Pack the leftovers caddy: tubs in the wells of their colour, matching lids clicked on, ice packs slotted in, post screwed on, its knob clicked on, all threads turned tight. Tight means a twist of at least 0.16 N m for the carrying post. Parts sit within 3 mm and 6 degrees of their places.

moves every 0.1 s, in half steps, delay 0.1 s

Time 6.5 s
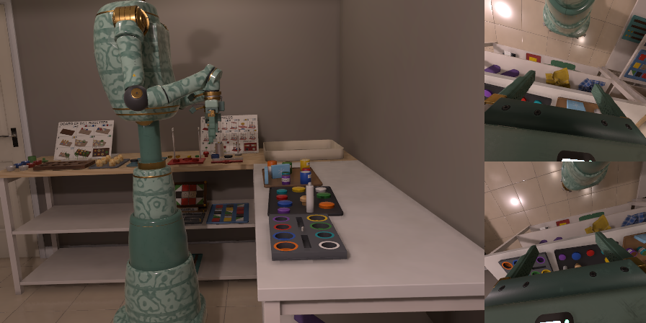C511 R470551642499600500501500600110e405512616 L462567717499600500501500600110e406519760

hold
R500500503
R504504512503498500500e509498498
R507510528507492502500e519494495
R511518542509488505500e531490490
R513526554512486508500e541486487
R514532558515486509500e550480485
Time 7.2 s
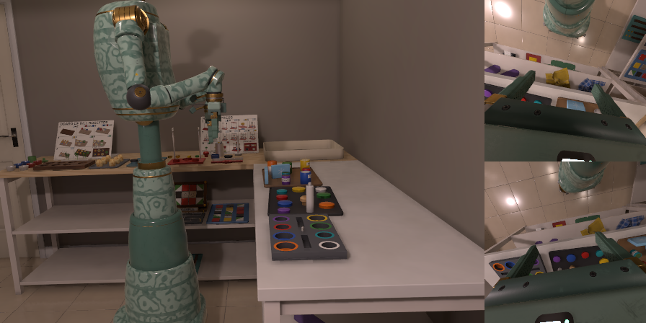C511 R471554649496600505495494600110e411510614 L462567717499600500501500600110e406519760

R513538557513486510500e554474481
R511546545512488511500e559468478
R511552527510492510500e559464475
R514556501505496506500e557458472
R520558474501502504500e556452470
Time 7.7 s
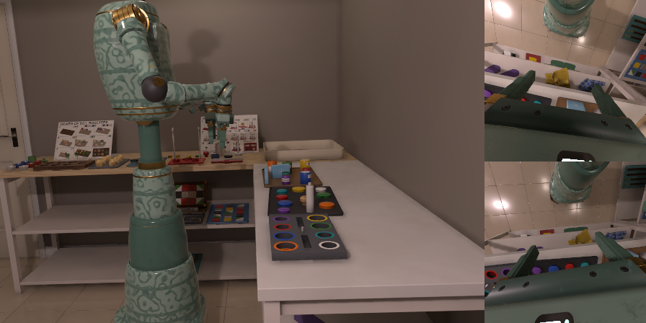C511 R475566661486598514486484598110e427502609 L462567717499600500501500600110e406519760

R530558445496506501500e551448471
R539552422493510495500e544446472
R545542404490514490500e538446471
R546530392487514487500e530450473
R546518392489512486500e522458477
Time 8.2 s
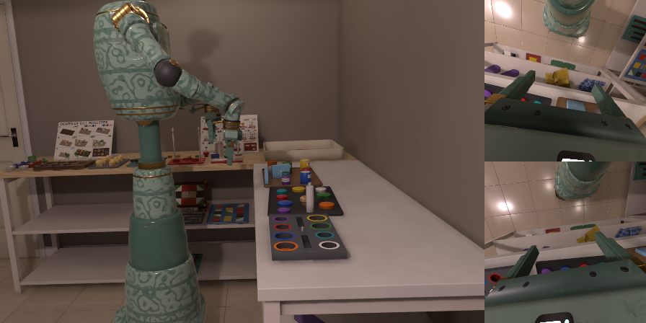C511 R484580642489599508494491599110e439488602 L462567717499600500501500600110e406519760

R543508401489510486500e515464480
R534502418490510488500e510472484
R523498443492506491500e507480489
R512498470e503488495
hold
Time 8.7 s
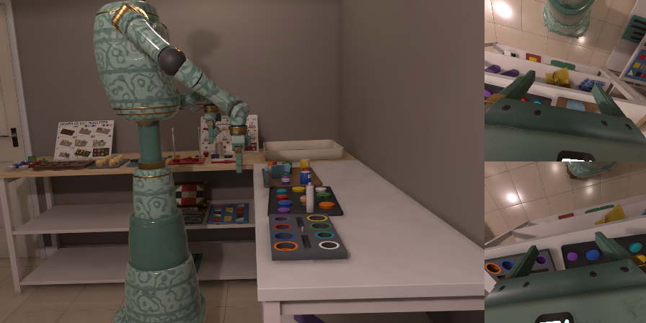C511 R493582620499600500501500600110e442481599 L462567717499600500501500600110e406518760

hold
hold
hold
hold
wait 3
L502502496497506500500
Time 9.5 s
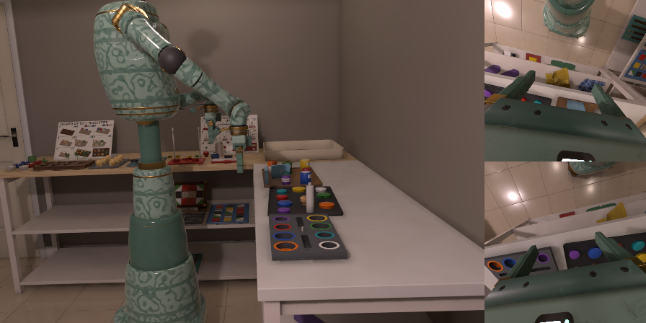C511 R494582620500600500501500600110e442481599 L462567717499600500501500600110e406519760

L508512491494514499500e529500526
L515524490493524498500e553496549
L520536499491530502500e573488567
L523550525492532506500e587474584
L530560566496526508500e596460599
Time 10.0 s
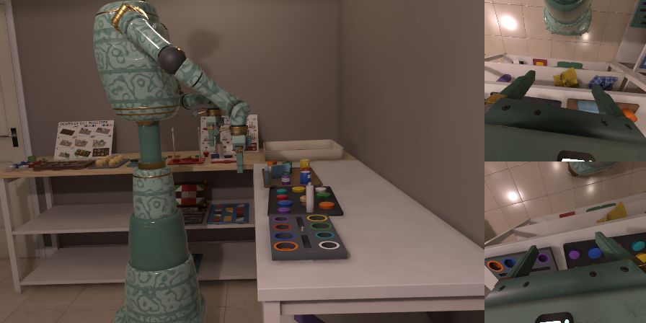C511 R494582620500600500501500600110e442481599 L467575717498600495523506597110e421516774

L541562611499516511500e597442609
L557556655502504512500e589426613
R498498501 L573538688505490506500e577412610
L584518708506476501500e559406604
L584496708506470495500e541410591
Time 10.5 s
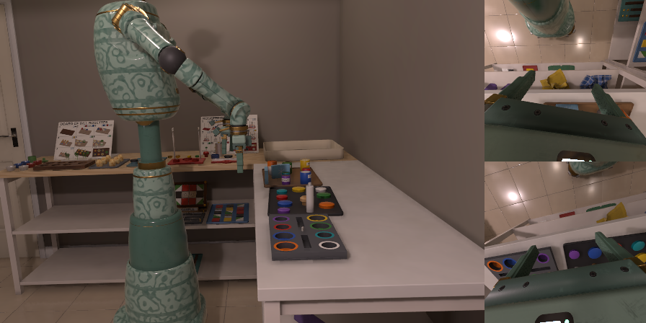C511 R494582620500600500501500600110e442481599 L483587758492600498522504598110e442496802

L575480690505468491500e524420576
L557474652504472489500e511436558
L537478602502482490500e503458536
L519486549501492494500e501480517
L506494513502496499500
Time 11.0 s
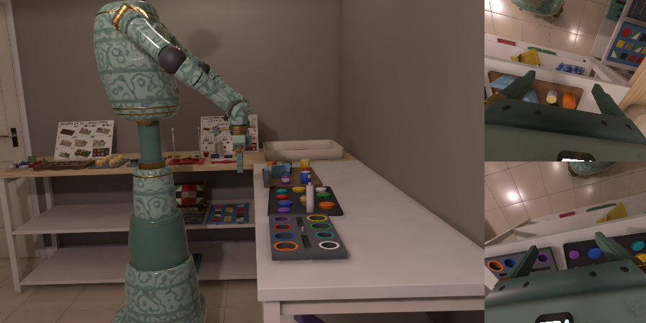C511 R494582620500600500501500600110e442481599 L497582793500600499502501600110e445482816

hold
L499500498
hold
B501500499
B503498496
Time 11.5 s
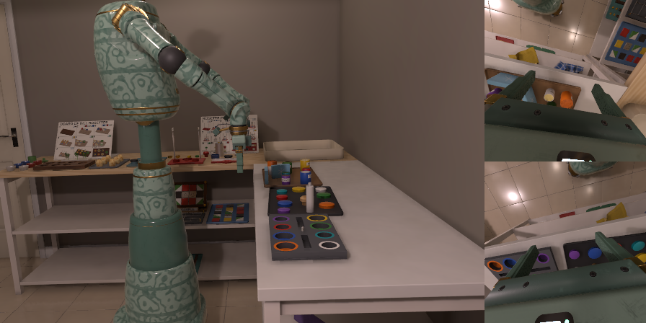C511 R494582620500600500501500600110e442481599 L497582793500600500501500600110e446482816

B506496491
B509494486
B513491481
B516489477
B518488474
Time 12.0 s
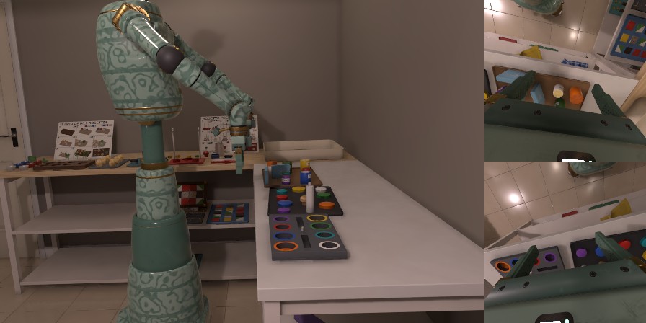C511 R494582610500600500507500600110e441481592 L507582783500600500507500600110e458482808

B521486470
B523484467
B524483464
B526482462
B527481460
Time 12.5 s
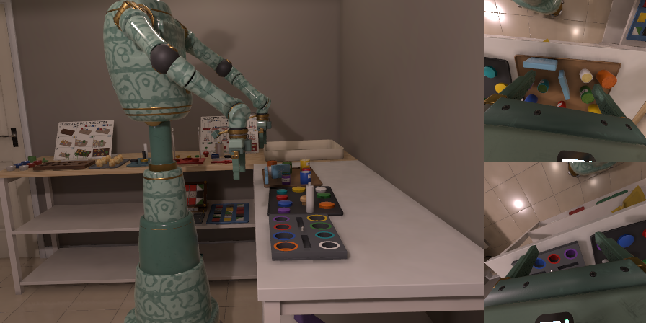C511 R493582589500600500519500598110e438481577 L528582758500600500519500598110e482482790

B528481459
B528481459
B528481459
B527481460
B526482461
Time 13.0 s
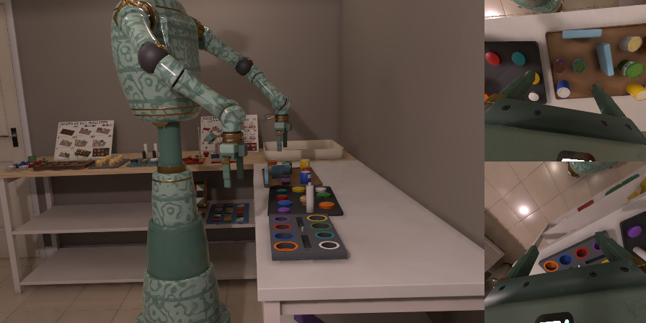C511 R488582563500600500534500594110e431481561 L548582725500600500534500594110e508482764

B525483463
B523484466
B521485469
B519487473
B517489476
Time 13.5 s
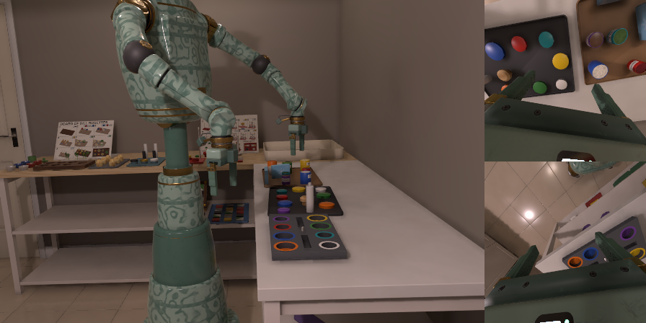C511 R480582544500600500546500589110e425481548 L561582697500600500546500589110e525482740

B514491480
B510493485
B507495490
B504497495
hold
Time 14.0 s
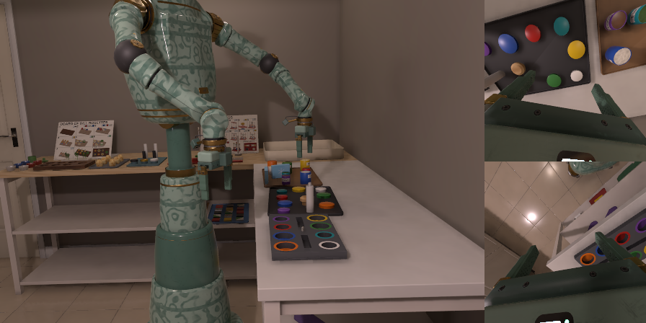C511 R477582536500600500550500587110e421481543 L565582685500600500550500587110e532482730

hold
hold
hold
hold
hold
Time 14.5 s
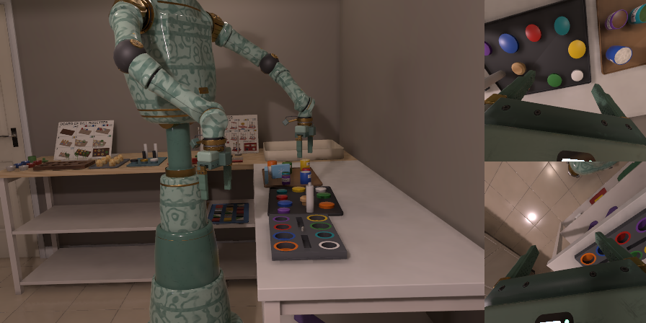C511 R477582536500600500550500587110e421481543 L565582685500600500550500587110e532482730

hold
hold
Re497502497 Le501502504
R500498500 L500498500
Re495504494 Le504504507
Re494506492 Le503506510
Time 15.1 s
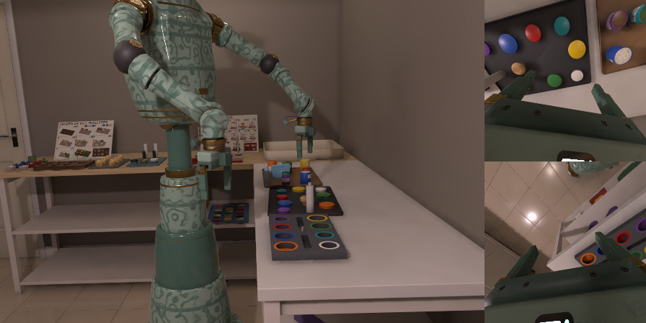C511 R477582536500600500550500587110e421482542 L565582685500600500550500587110e532482731

Re491508492 Le503508510
Re492508494 Le503506510
Re494508492 Le503508510
Re492508491 Le504510512
Re490510490 Le504510512
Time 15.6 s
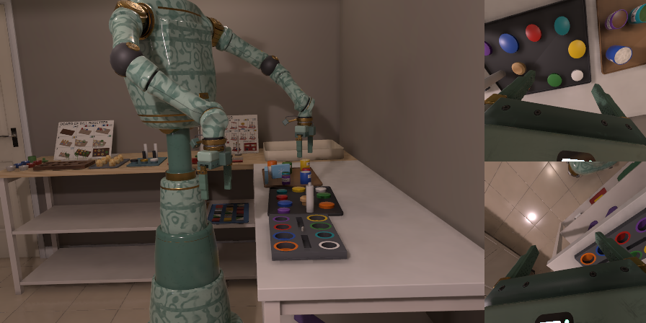C511 R477582536500600500550500587110e419484540 L565582685500600500550500587110e533485734

R498498501e490512490 L498498501e504512512
Re490512490 Le503512513
Re490514490 Le503514513
Re491516489 Le504516512
Re490516488 Le504516515
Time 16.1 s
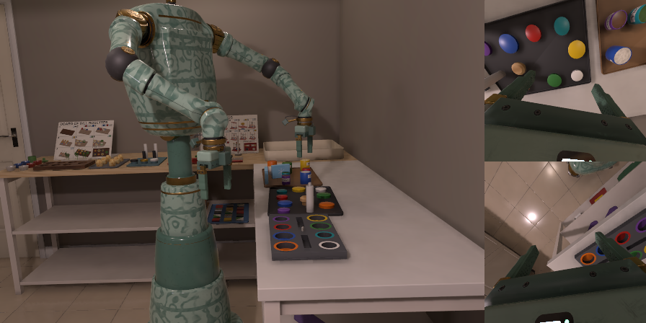C511 R477582536500600500550500587110e416488537 L565582685500600500550500587110e534488737

Re490518490 Le504518515
Re490518490 Le503518513
Re490518490 Le503518513
Re490520490 Le503520513
Re490520490 Le503520513
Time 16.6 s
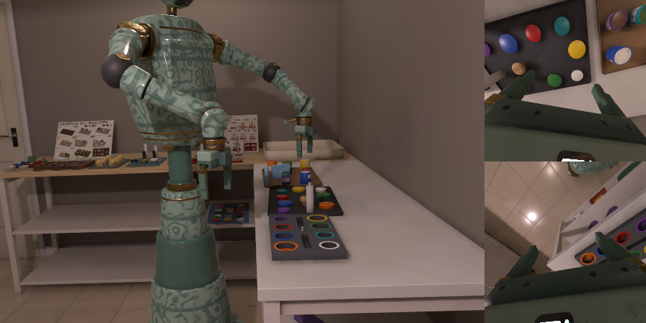C511 R477582536500600500550500587110e413493535 L565582685500600500550500587110e535493741

R500498500e490520490 Le504520512
Re490522490 Le503522513
Re491524492 Le503524513
Re491524492 Le502524512
Re491524492 Le503524510
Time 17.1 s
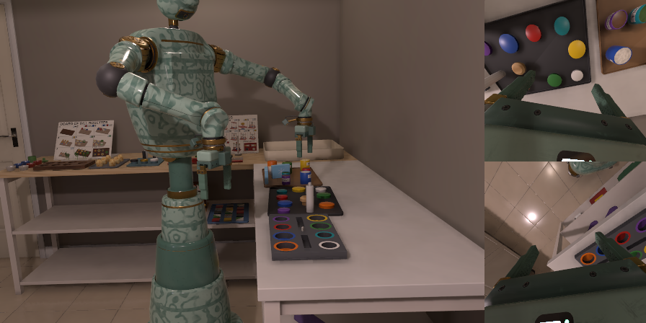C511 R477582536500600500550500587110e410499532 L565582685500600500550500586110e536499745

Re491524492 Le503524510
Re492526494 Le503526510
Re492526494 Le502526509
Re492524494 Le502524509
Re493524495 Le502526509
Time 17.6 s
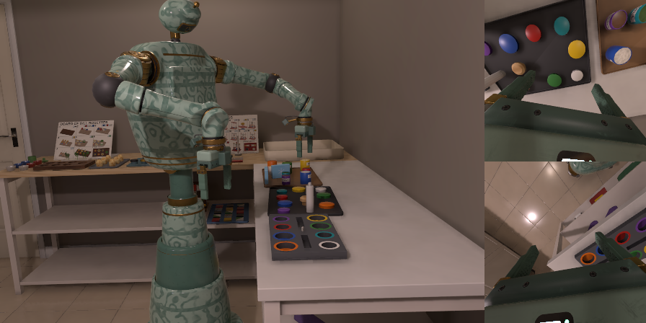C511 R477582536500600500550500587110e408506530 L565582685500600500550500587110e536506748

Re493524495 Le501526507
Re495522494 Le502522506
R498500501e495524494 Le502524506
Re495526494 Le502524506
Re496524495 Le504524505
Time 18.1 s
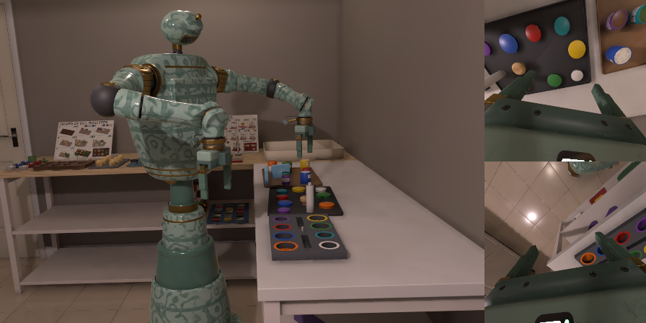C511 R477582536500600500550500587110e406512529 L565582685500600500550500587110e537512750

Re496524495 Le504526505
Re496526495 Le504526505
Re496528495 Le504528505
Re498528494 Le504528505
Re498528494 Le505528503
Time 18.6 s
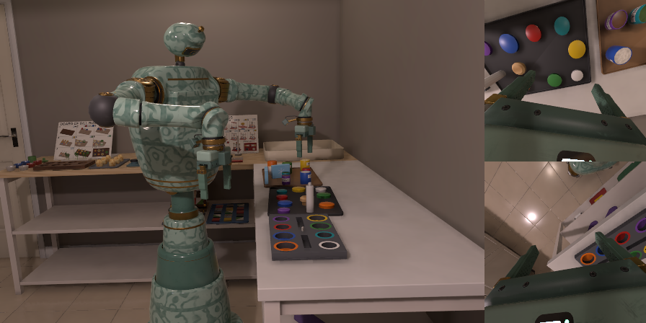C511 R477582536500600500550500587110e405519528 L565582685500600500550500586110e537520751

Re498528494 Le505530503
Re499530496 Le504530502
R498500501e499526496 L500500500e504526502
Re501524494 Le506524501
Re501528494 Le506528501
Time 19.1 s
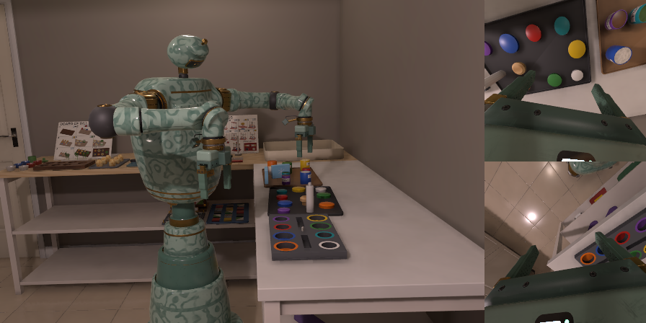C511 R477582536500600500550500587110e405527526 L565582685500600500550500586110e538527752

Re502530496 Le506528501
R500500500e502524496 L500500500e504524499
Re502520496 Le504522499
Re502520496 Le504520499
R500502500e502518496 Le504518499
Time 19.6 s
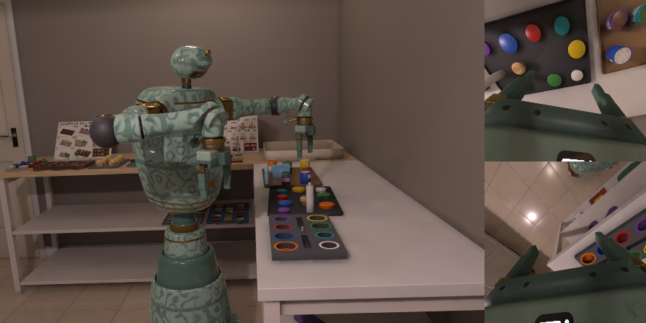C511 R477582536500600500550500587110e406533525 L565582685500600500550500586110e540533752

Re502516496 Le504516499
Re502516496 L498502501e504514499
R498500501 Le503512500
Re502512499 Le503512497
Re502510499 Le503510497
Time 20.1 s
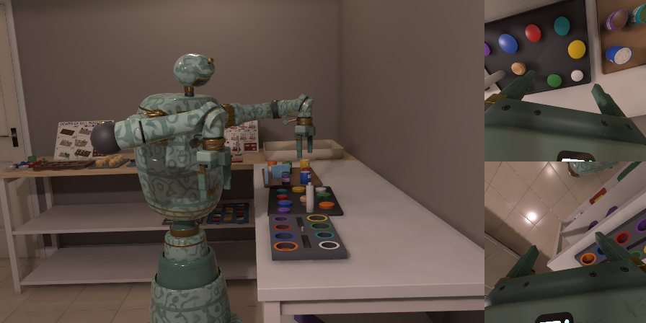C511 R477582536500600500550500587110e406537524 L565582685500600500550500586110e540537752

Re502510499 L500502500e504510499
R500502500 Le503506497
hold
hold
hold
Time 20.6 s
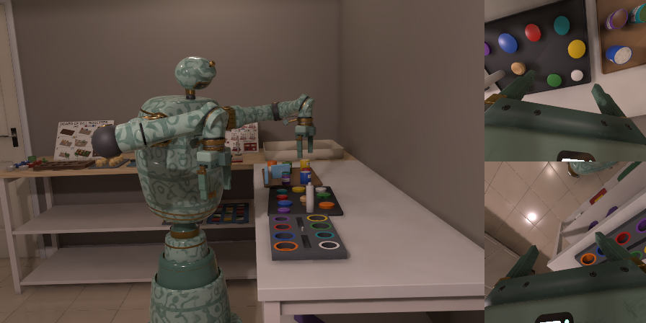C511 R477582536500600500550500587110e406538524 L565582685500600500550500586110e541538752

hold
hold
L502502524500500500460
L505506553500500500460
L510508579500500500460
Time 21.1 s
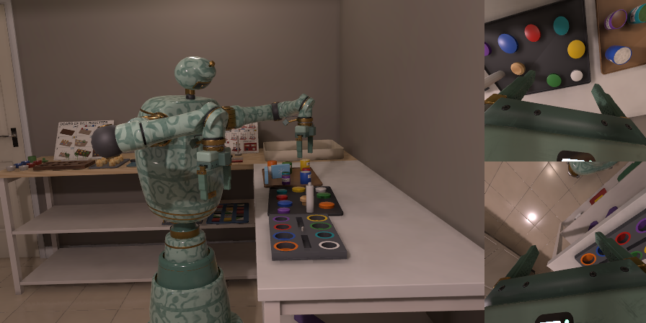C511 R477582536499600501550500587110e406538524 L565583688500600500550500586092e538539756

L514510597
L513512605
L513512605
L513512605
L515512607
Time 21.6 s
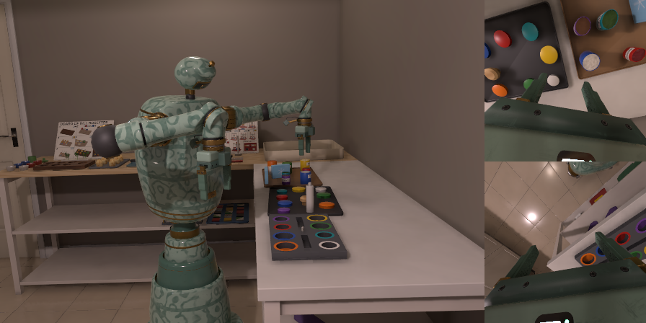C511 R477582536500600501550500587110e406538524 L569586715500600500550500586068e521540771

L513512605e447506533
L515512604e450506528
L515512604e456506523
L513510605e463502518
L513512605e472504513
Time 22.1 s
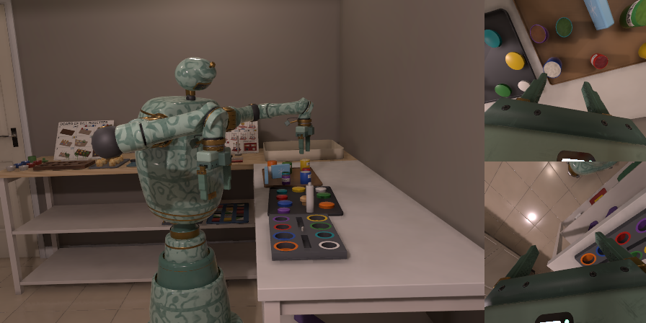C511 R477582536500600500550500587110e407539524 L573589743500600500550500586068e509541778

L515512607e481502508
L515512604e487504506
L515512604e493506504
L515510604e500504500
L516512605e510504497
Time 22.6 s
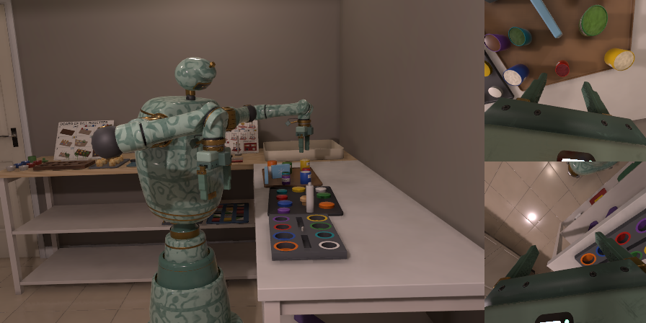C511 R477582536500600501550500587110e407539524 L577592772500600500550500586068e505542779

L516516605e518506493
L515522601
L515532594
L514542584
L511548555
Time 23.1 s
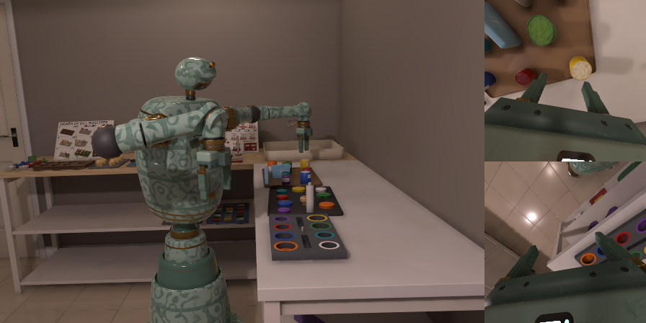C511 R477582536500600500550500587110e407539524 L580599799500600499550501586068e514542775

L506544526
L504528507
L501512502
hold
hold
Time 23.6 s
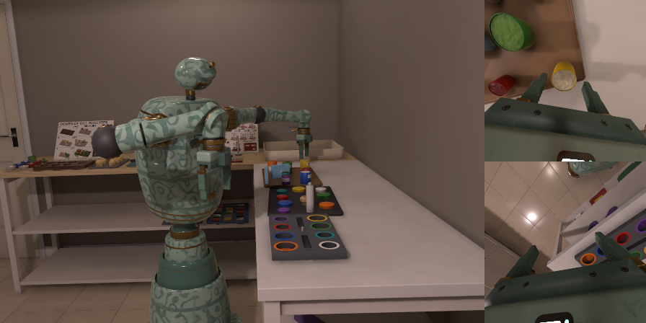C511 R477582536499600500550500587110e407539524 L582607805500600500550500586068e517543774

hold
L506512495
L509526492498500501500
L509538492
L503544497
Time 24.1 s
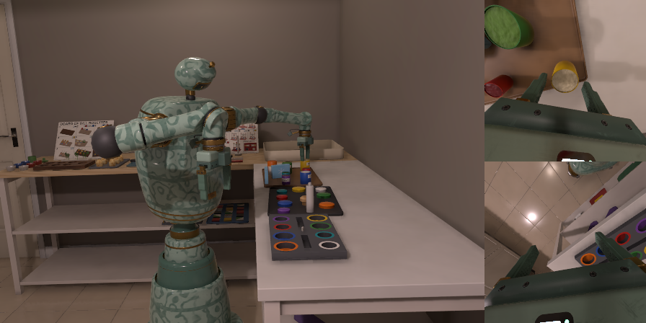C511 R477582536499600501550500587110e407539524 L583612803499600500550500586068e520544772

L500538500
L498526501
L500512500
hold
hold
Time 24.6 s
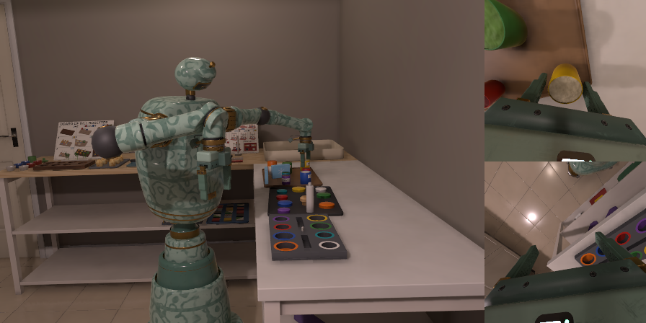C511 R477582536499600500550500587110e407539524 L583619803500600500550500586068e522545770

L498500501500500500460
L500500500500500500460
L500498500500500500460
L500498500500500500490
L497496500500500500490
L497480500500500500490
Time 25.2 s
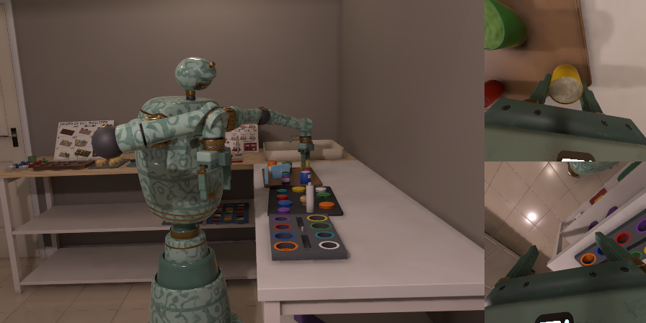C511 R477582536499600500550500587110e407539524 L583619803499600500550500586051e522544770

L498462501
L500456500
L500458500
L500474500
L500490500
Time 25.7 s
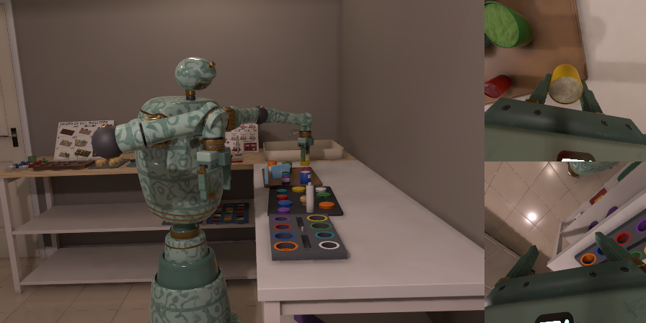C511 R477582536499600500550500587110e407539524 L583609804500600500550500586051e519543772

hold
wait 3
L499498498
L499498496
hold
hold
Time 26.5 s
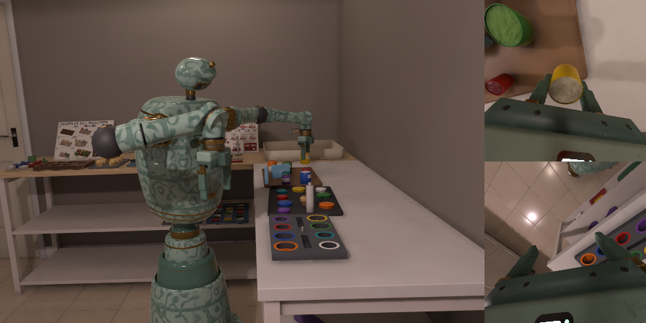C511 R477582536499600500550500587110e407539524 L583609803500600500550500586051e519543772

hold
L496488480
L493476454
L491472425
L488476404e461504522
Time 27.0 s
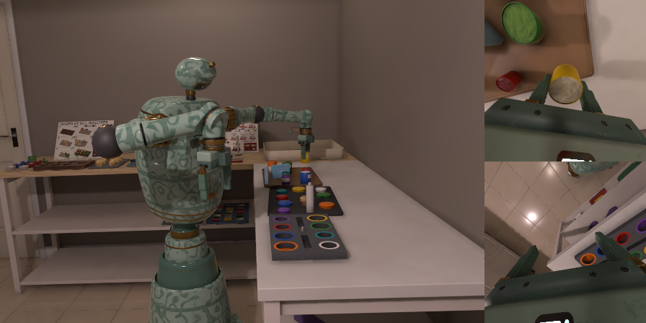C511 R477582536499600500550500587110e407539524 L582605794500600500550500586051e513542776

L487482392
L487484389
L486486390498500501500
L487486389
L487488389
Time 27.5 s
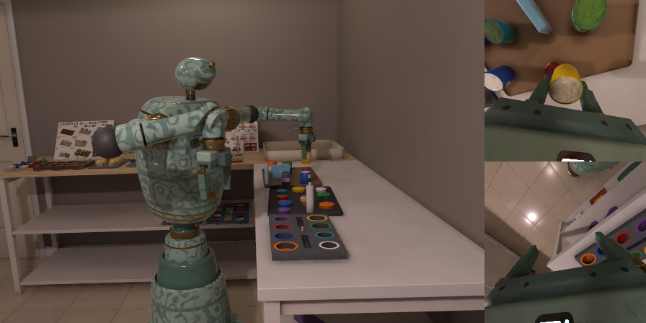C511 R477582536499600500550500587110e407539524 L579601765500600501550499586051e508542778

L487486389
L487486389
L487486389
L486486388
L487486389
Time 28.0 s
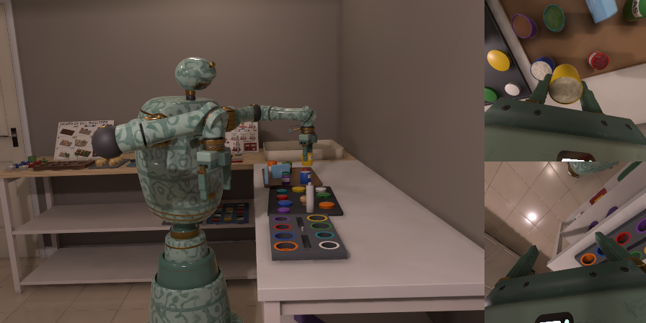C511 R477582536499600500550500587110e407539524 L576598735500600501550500586051e515541774

L487486389
L488486391
L487488392499500498500
L487486392e559496455
L487486392e561490442
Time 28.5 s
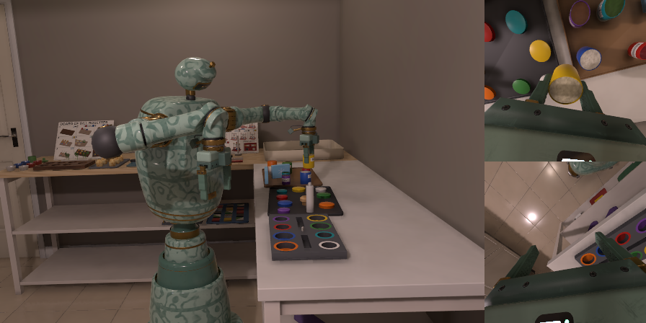C511 R477582536499600500550500587110e407539524 L573595705500600500550500587051e530541764

L488484391500500500500
L487488392
L487486392
L487486392
L488486391
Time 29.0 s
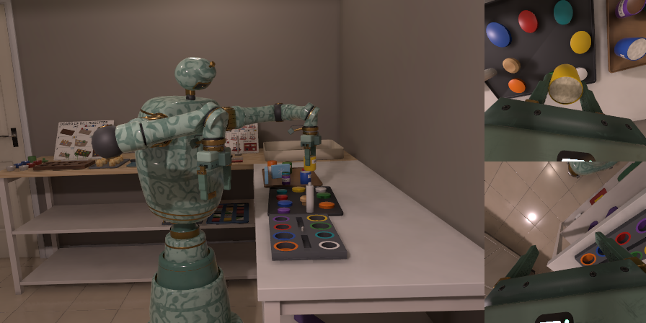C511 R477582536499600500550500587110e407539524 L569591676500600501550499587051e546539744

L490486392
L488484394
L487484392
L487486392499500498500
L488486391
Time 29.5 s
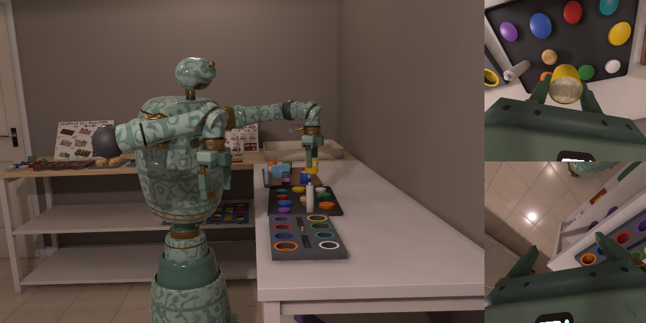C511 R477582536499600500550500587110e407539524 L566588646499600501550499587051e555535717

L490486392
L490486392
L490486392
L488486391
L487488392
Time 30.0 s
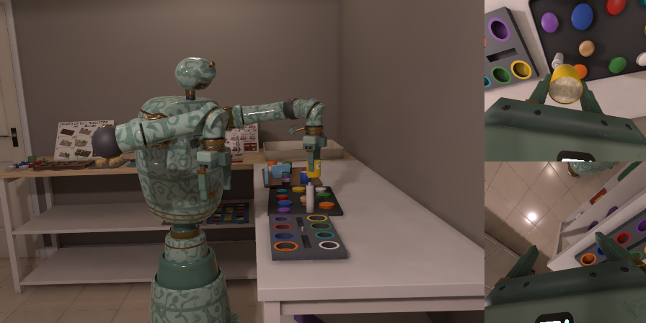C511 R477582536499600500550500587110e407539524 L563585617499600501550499587051e553532688

L488496391
L491508394
L491534404497500497500
L491558417
L495580440
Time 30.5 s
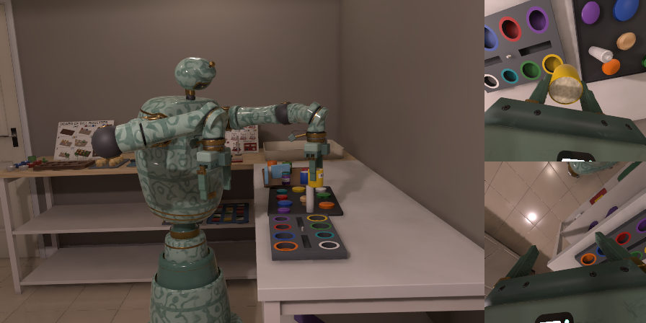C511 R477582536499600500550500587110e407539524 L560591590499600501550499587051e540537659

L498590463
L502580483
L503560495
L503534500
L503514503
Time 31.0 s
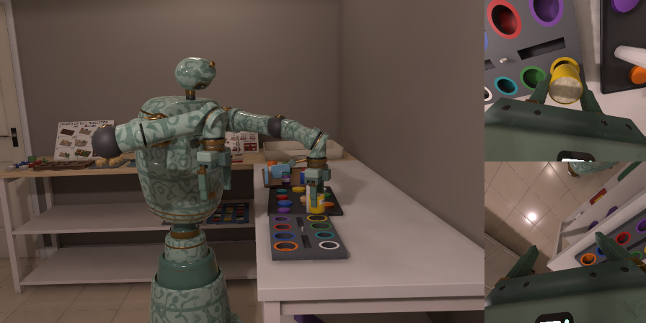C511 R477582536499600500550500587110e407539524 L559609584500600500550500587051e534548651

hold
hold
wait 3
L500498503
hold
hold
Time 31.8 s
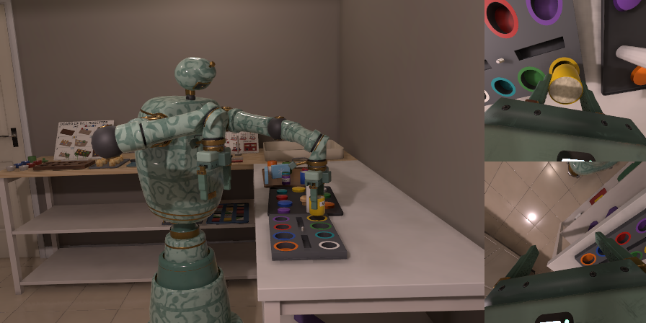C511 R477582536499600501550500587110e407539524 L560610585500600500550500587051e534548652

hold
L497508500
L496520498
L497524497
L499524498
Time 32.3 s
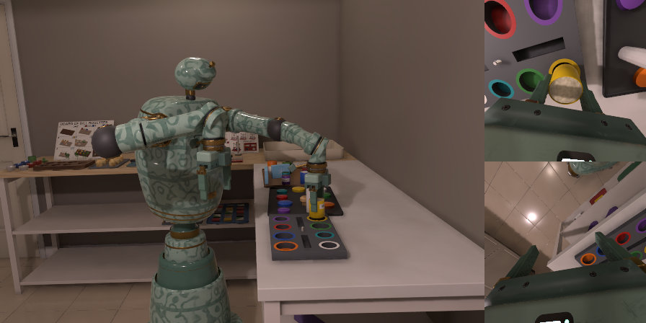C511 R477582536499600501550500587110e407539524 L559613584500600500550500587051e533550651

L500524500
L498522501
L498512501
hold
hold
